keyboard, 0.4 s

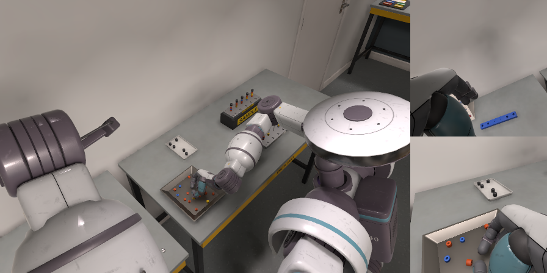R -82 1105 774, -56 82 -15, -13 9 99, 3, tips 24 41 133, 27 75 135, 8 54 92. L -281 455 304, 0 100 0, 83 0 -56, 119, tips 21 14 152, 30 -130 154, 6 -130 154. Base. Camera 1130, -1 70 72, 100 2 0

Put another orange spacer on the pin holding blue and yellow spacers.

R> a11 f4 s1
